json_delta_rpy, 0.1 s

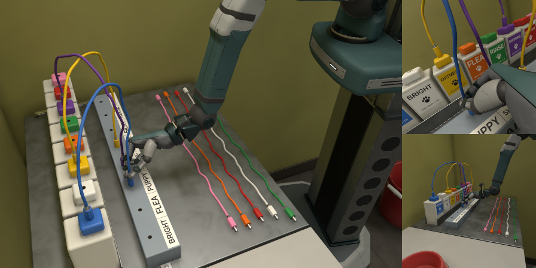R 705 233 95, 48 74 -46, 84 -54 0, 0, tips 16 41 124, 17 52 125, 7 44 66. Base. Camera 636 862 726, -13 -76 -64, -99 16 1

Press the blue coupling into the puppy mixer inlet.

{"arm": {"position": {"x": -0.4, "y": 0.6, "z": -1.5}}}
